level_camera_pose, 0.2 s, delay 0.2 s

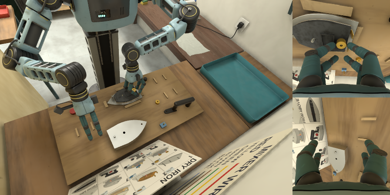R -151 573 224, 19 90 -39, -46 43 78, 112, tips 19 -64 131, 19 64 131, -19 64 131, -19 -64 131. L 23 636 454, 17 96 -23, 80 0 59, 27, tips 19 21 131, 19 -21 131, -19 -15 128, -19 14 128. Base. Camera 1507, 11 83 54, 99 -13 0
R462643306519590461454543578112t500500500i500500500m500500500r500500500 L506659363517596477580500559027t500500500i500500500m500500500r500500500 B500500500

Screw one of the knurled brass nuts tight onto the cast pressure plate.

R462643306519590461454543578111 L507658364524596484555500584027m500493502r500508503
